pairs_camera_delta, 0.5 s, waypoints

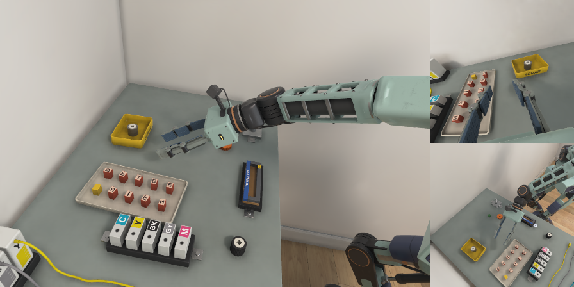R -119 0 751, -89 30 33, 8 -63 77, 56. Base. Camera 1364, 10 -77 -63

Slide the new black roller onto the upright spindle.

position x=+133 y=+104 z=-109 rotation rx=+0.9 ry=-7.8 rz=-9.1 | base forward=+0 left=+0 turn_left=+0.0
